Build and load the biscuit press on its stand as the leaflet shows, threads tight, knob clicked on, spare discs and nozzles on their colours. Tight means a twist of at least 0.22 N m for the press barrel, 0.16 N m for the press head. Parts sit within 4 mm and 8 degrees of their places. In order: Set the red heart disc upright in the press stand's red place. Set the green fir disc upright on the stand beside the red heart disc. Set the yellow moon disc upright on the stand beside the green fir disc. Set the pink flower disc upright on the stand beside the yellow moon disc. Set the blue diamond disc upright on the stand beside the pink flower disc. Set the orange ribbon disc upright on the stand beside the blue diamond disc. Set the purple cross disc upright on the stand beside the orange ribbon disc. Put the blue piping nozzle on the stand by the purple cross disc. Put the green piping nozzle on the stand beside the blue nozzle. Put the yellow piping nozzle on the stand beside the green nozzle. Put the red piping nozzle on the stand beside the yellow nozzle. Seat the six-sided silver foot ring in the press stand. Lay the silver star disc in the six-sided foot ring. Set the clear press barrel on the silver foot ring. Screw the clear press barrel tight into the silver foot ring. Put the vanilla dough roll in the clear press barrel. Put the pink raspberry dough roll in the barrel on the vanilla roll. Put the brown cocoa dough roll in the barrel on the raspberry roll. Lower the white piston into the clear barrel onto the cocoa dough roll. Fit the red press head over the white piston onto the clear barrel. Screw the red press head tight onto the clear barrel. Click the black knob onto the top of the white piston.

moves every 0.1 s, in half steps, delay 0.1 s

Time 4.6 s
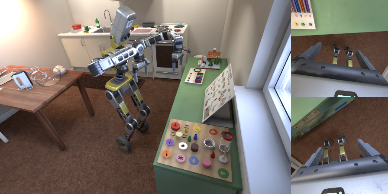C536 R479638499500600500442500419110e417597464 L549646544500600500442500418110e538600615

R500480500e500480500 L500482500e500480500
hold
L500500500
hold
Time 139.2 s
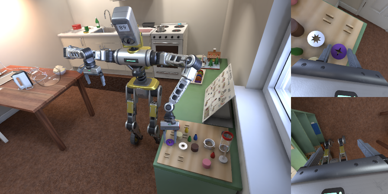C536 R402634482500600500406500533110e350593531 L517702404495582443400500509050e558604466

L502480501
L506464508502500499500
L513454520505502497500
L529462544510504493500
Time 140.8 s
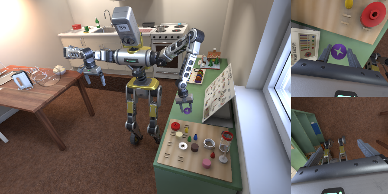C536 R402634482500600500406500533110e350593531 L555692463521597488407523529050e565574491

L547498610530502490500e500484521
L545498609530504490500e486482504
L547498610530504490500e472482488
L547498610530502490500e475490485
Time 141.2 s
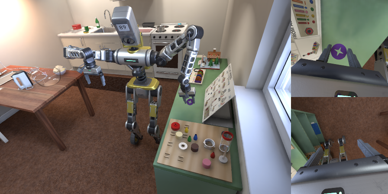C536 R402634482500600500406500533110e350592531 L565691486528596508410523537050e564570495

L545496609530502490500e489500486
L545494609530502490500e500508487
L545496609529500492500e506514487
L543496608529498494500e508520486
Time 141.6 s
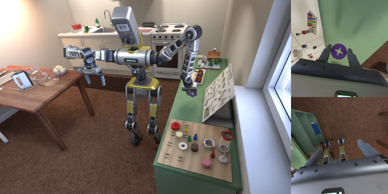C536 R402634482500600500406500533110e350592531 L574690507534591526412521542050e562569493

L543496608530496496500
L543494608530494498500
L542494608530492498500
L542494606530494498500
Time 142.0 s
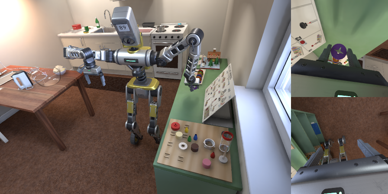C536 R402634482500600500406500533110e350593531 L584689533535581548411513543050e565574490

L542494606530494498500
L540494605530494498500
L539494601528494498500
L535494589526494497500
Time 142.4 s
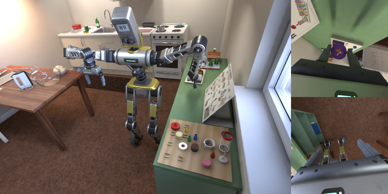C536 R402634482500600500406500533110e350593531 L593688556533568566409504541050e571585488

L530494575521496498500
L519496549513498500500
L511498526506498500500
hold
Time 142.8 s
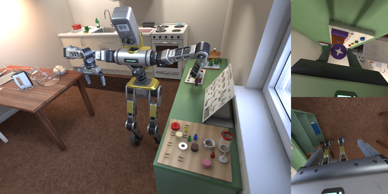C536 R402634482500600500406500533110e350593531 L599687570532559574408500539050e577595489

L501500502502500499500
hold
hold
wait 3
L503506497
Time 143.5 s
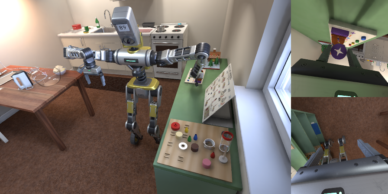C536 R402634482500600500406500533110e350593531 L599687571532557576408500539050e578596489

L506514495
L508522494
L508526494500502500500
L504526495
